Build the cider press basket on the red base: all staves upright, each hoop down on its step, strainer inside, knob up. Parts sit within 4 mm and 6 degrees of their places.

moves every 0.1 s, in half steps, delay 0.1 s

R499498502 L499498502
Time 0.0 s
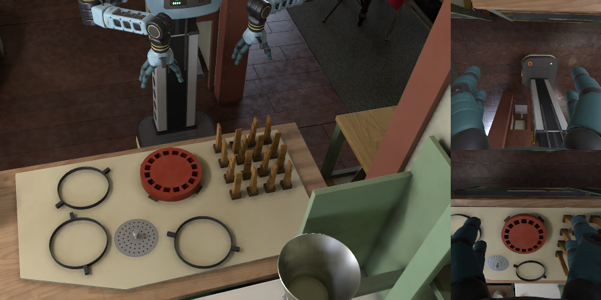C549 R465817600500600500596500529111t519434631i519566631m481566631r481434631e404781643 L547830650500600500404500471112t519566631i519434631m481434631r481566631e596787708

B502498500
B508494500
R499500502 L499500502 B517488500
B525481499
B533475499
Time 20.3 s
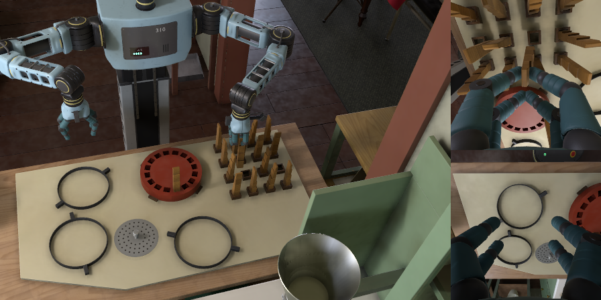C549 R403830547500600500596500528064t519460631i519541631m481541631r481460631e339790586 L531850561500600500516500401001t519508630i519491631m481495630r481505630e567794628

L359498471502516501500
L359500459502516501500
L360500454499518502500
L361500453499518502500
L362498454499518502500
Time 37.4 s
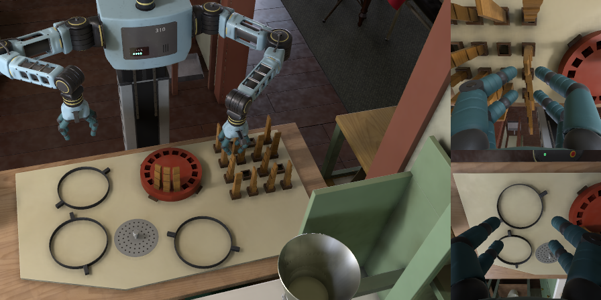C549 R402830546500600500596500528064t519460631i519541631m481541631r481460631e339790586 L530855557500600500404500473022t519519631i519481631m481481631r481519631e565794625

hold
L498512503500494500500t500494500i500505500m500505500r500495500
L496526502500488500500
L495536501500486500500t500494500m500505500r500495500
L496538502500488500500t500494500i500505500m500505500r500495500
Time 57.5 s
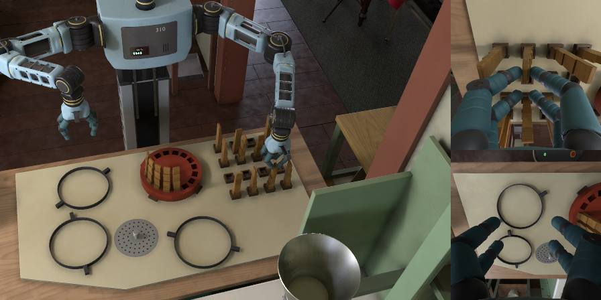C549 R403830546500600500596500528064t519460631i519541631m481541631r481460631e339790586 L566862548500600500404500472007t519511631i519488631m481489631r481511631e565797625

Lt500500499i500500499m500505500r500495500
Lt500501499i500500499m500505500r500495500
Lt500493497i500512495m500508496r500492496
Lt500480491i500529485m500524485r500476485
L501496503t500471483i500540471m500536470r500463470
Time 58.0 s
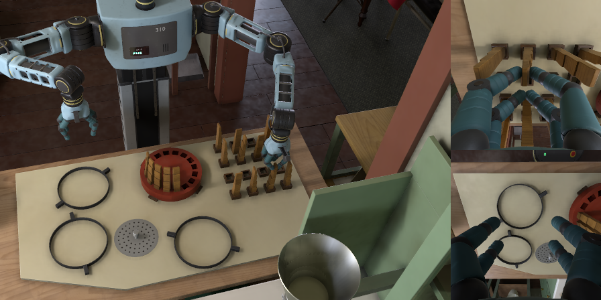C549 R402830546500600500596500528064t519460631i519540631m481540631r481460631e339790586 L566863548500600500404500472004t519510631i519490631m481494631r481506631e565798624

L500480504t500470480i500543465m500538466r500462466
L497462505m500537467
L485436510500504500500
L467424517501506498500t500472481
L434434533501510498500
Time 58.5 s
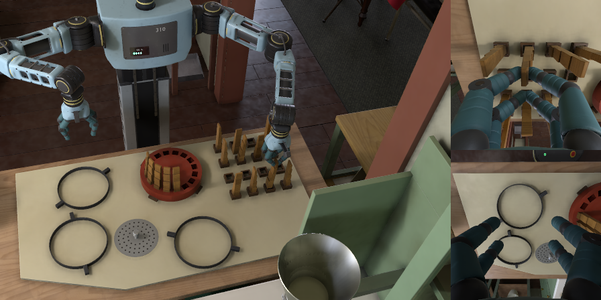C549 R403830546500600500596500528064t519460631i519540631m481540631r481460631e339790586 L565856548500600499404500473001t519508630i519490631m481496630r481505630e566796625

L405458546501512498500
L383480552501514498500
L373494550502514501500
L367500540502514501500e494496490
L363502528502514501500e486494473
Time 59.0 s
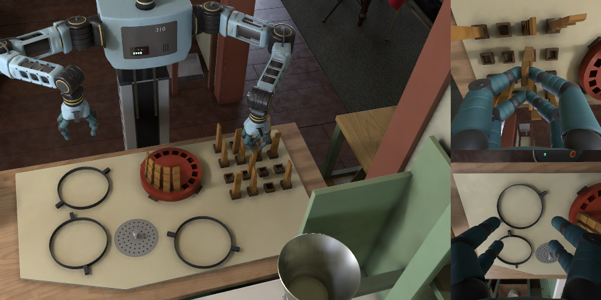C549 R402830547500600500596500528064t519460631i519540631m481541631r481460631e339790586 L545849557502600499402502482001t519508630i519490631m481496630r481505630e568793630

L359500514502514501500e475492455
L358500509502514501500
L358500505502514501500
L360502506500514500500
L361500504500514500500
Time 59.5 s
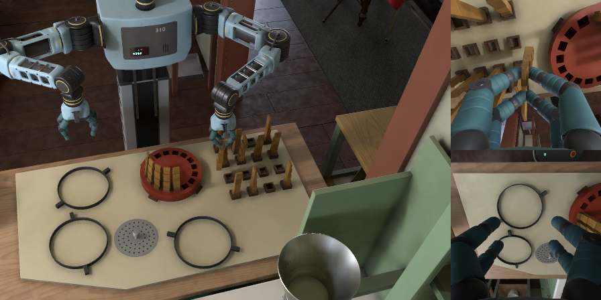C549 R402830546500600500596500528064t519460631i519540631m481541631r481460631e339790586 L517850559502600500400502492001t519508630i519490631m481496630r481505630e563792622

L361500504500516500500
L361500504500516500500
L361500504500514500500
L362500502500514500500
L364500503500514500500
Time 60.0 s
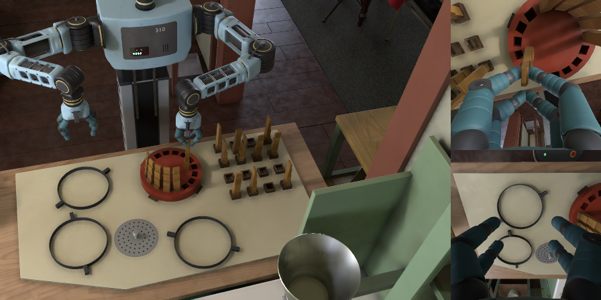C549 R402830546500600500596500528064t519460631i519541631m481541631r481460631e339790586 L488850560503600500400503502001t519508630i519490631m481496630r481505630e550792607

L368500503500514500500e404498446
L377500504499512502500e402494454
Re501498498 L396500504497510501500e415496466
L416502504
L444506504
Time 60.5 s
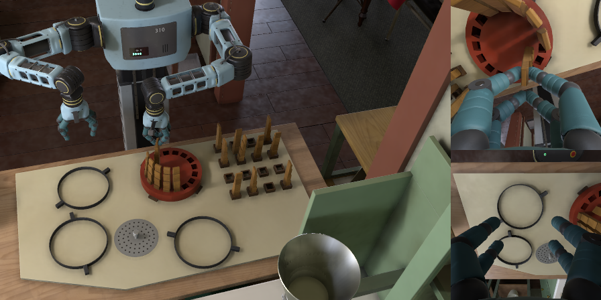C549 R402830546500600501596500528064t519460631i519541631m481541631r481460631e339790586 L463850560504600500401504511001t519508630i519490631m481496630r481505630e530791596

L466514503
L485512503
hold
hold
hold
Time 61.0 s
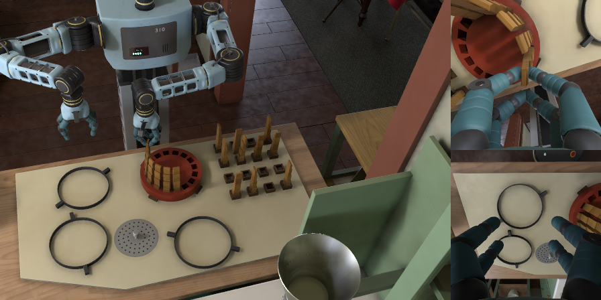C549 R402830546500600500596500528064t519460631i519540631m481541631r481460631e339790586 L456852560504600499401504512001t519508630i519490631m481496630r481505630e523792594

hold
hold
hold
L505500503
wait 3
L501498503
hold
hold
L501500503
L500502504499500502500t500472482i500543464
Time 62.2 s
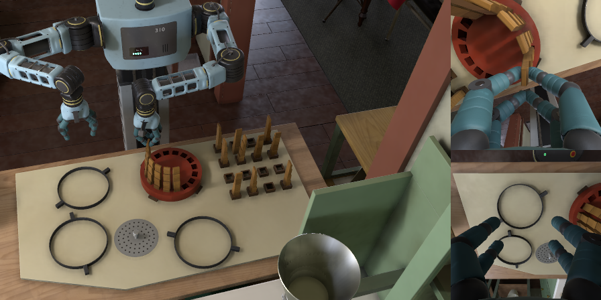C549 R402830546500600500596500528064t519460631i519540631m481540631r481460631e339790586 L457852560504600499401504512001t519508630i519490631m481496630r481505630e523792594

L500508504
L501512503
L501514503
L501514503
L501514503
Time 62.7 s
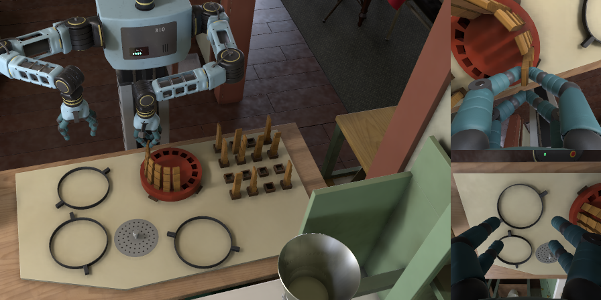C549 R402830546500600500596500528064t519460631i519541631m481541631r481460631e339790586 L456854560503600499401503512001t519508630i519490631m481496630r481505630e524793594

L501514503
L501514503
L502514504
L503514502t500480488i500534477m500528479r500471479
L503514502t500494497i500511495m500509495r500491495
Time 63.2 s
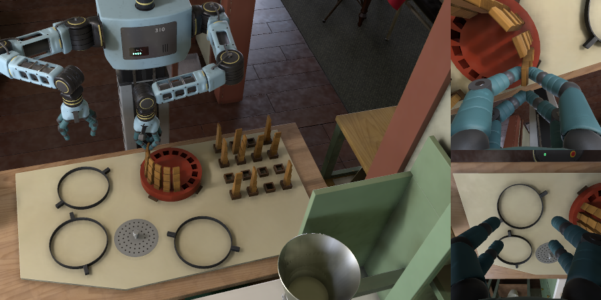C549 R402830546500600500596500528064t519460631i519541631m481541631r481460631e339790586 L456858560503600499401503512001t519508630i519490631m481495630r481505630e523795594

L502512501t500501500i500499500m500499500r500501500
L501508503t500503500i500496500m500497500r500503500
L501504503t500504500i500495500m500496500r500504500
hold
Li500499500m500496500r500505500
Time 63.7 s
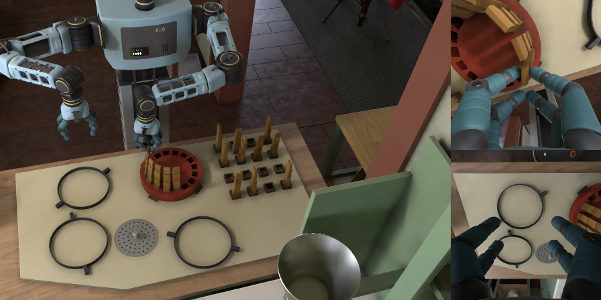C549 R402830546500600500596500528064t519460631i519541631m481541631r481460631e339790586 L456860560503600499401503512010t519512630i519486631m481492630r481508630e523796594

Lm500495501r500505501
Lt500501501
L502488504t500506501i500496500m500493501r500507501
L502468504m500494500r500506500
L517448510500498500500m500495500
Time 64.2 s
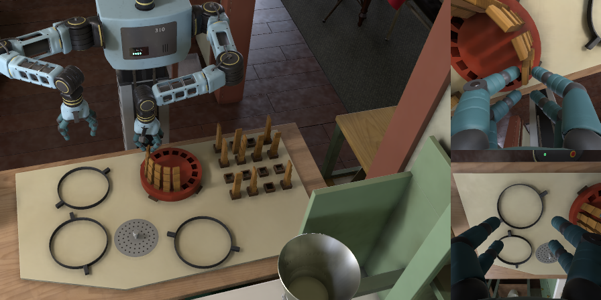C549 R402830546500600500596500528064t519460631i519540631m481540631r481460631e339790586 L456859560503600499401503512016t519516631i519484631m481485631r481515631e523796594

L547440523502494501500
L581448536502490501500
L609468548502488501500
L624484554500486500500
L630494558500486500500
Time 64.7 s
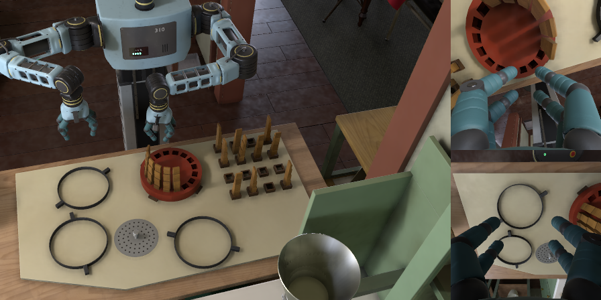C549 R402830546500600500596500528064t519460631i519540631m481541631r481460631e339790586 L469850565502600499400502507022t519519631i519481631m481481631r481519631e535791598

L631498561502486501500
L631500561502486501500
L631500561503486499500
L632500559503486499500
L632500559503486499500
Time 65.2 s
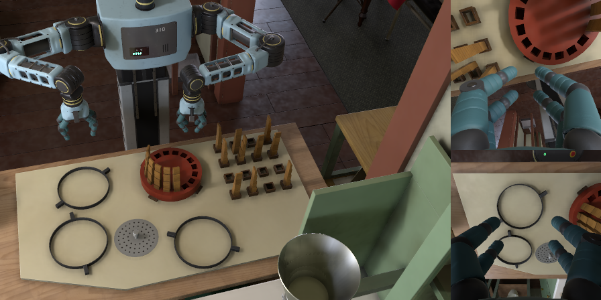C549 R402830546500600500596500528064t519460631i519540631m481540631r481460631e338790586 L495849576501600499400501497022t519519631i519481631m481481631r481519631e558791615

L632502559503486499500e572504630
L632502559503488499500e558502634
L629500560500488500500
L629500560500488500500
L629500560500486500500
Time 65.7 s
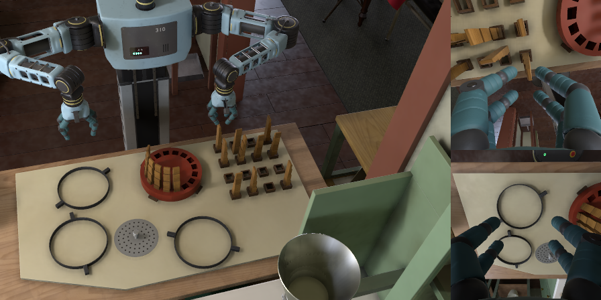C549 R402830546500600500596500528064t519460631i519540631m481540631r481460631e339790586 L522849588500600499401500488022t519519631i519481631m481481631r481519631e573792642

L630500558503486499500
L630500558503486499500
L630502558501486498500
L630508558501486498500
L617516553501488498500
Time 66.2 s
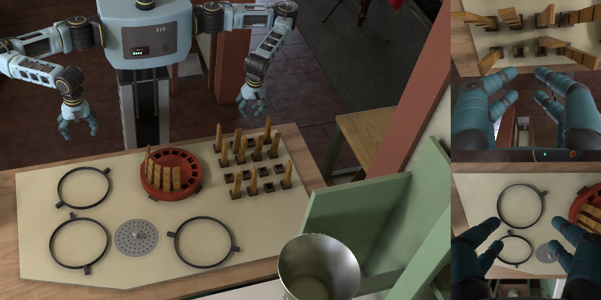C549 R403830546500600500596500528064t519460631i519540631m481540631r481460631e339790586 L549849599500600500402500478022t519519631i519481631m481481631r481519631e575795669

L593530543501490498500
L562534529
L534526518501496498500
hold
hold
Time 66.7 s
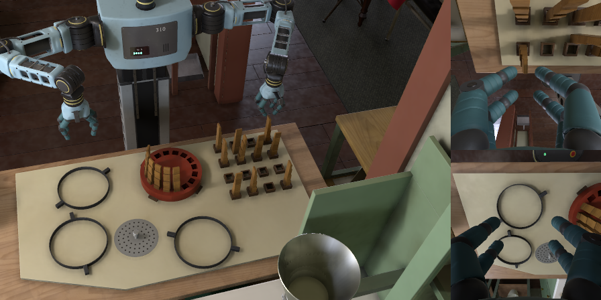C549 R403830546500600500596500528064t519460631i519540631m481541631r481460631e339790586 L564854606500600500404500473022t519519631i519481631m481481631r481519631e572795682

hold
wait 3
L496498500
hold
hold
hold
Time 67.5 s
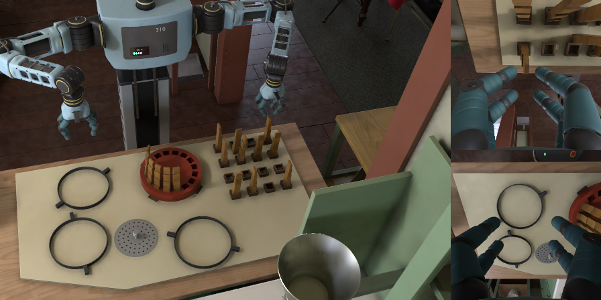C549 R403830546500600500596500528064t519460631i519540631m481540631r481460631e339790586 L564855606500600500404500472022t519519631i519481631m481481631r481519631e572795682

hold
L499512502t500494500i500505500m500504500r500496500
L501526503
L501538503t500494500i500505500m500504500r500496500
L501540503t500494500i500506500m500504500r500496500
L499532502t500494500i500505500m500504500r500496500
